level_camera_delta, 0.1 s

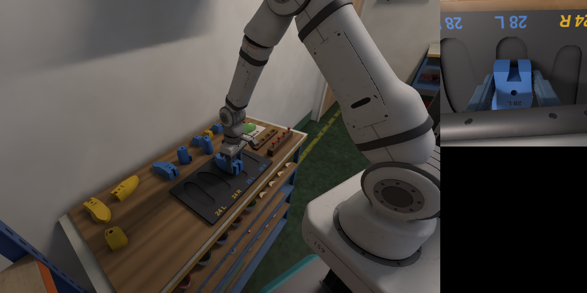R 17 525 594, 0 100 -1, -60 0 -80, 52. Base. Camera 589, -5 58 81, 100 8 0

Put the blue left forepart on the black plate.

R496501503501499500484 B500500500
